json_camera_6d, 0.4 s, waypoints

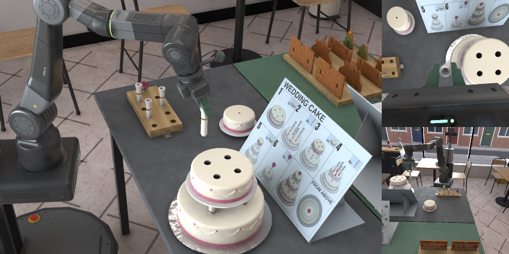R 40 -51 1480, 31 67 67, 39 55 -74, 24. Base. Camera 1913, 0 -80 -60
{"arm": {"position": [0.040, -0.051, 1.480], "rotation": [0.869, -0.487, 0.090, 0.387, 0.555, -0.736], "gripper": 0.024}, "base": [0.000, 0.000, 0.000]}

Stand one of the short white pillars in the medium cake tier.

{"arm": {"position": [0.123, 0.018, 1.358], "rotation": [0.869, -0.487, 0.088, 0.385, 0.553, -0.739], "gripper": 0.019}, "base": [0.000, 0.000, 0.000]}
